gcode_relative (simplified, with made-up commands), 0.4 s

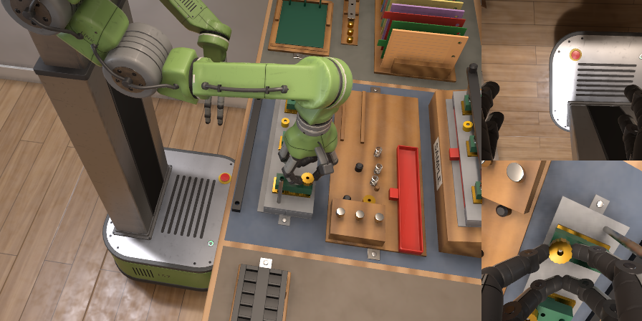R 391 -220 895, 0 1 -100, -90 -43 0, 18, tips 18 -18 146, 18 16 146, -18 5 143, -18 -5 143. L 126 179 603, 0 0 -100, 0 -100 0, 126, tips 18 74 147, 18 -74 147, -18 -74 147, -18 74 147. Base. Camera 357 -750 1692, -10 55 -83, 99 17 -1

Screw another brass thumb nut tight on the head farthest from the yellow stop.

T1 G91 G1 X7.0 Y1.3 Z-0.4 A-0.6 B-0.2 C-19.3 S3.2
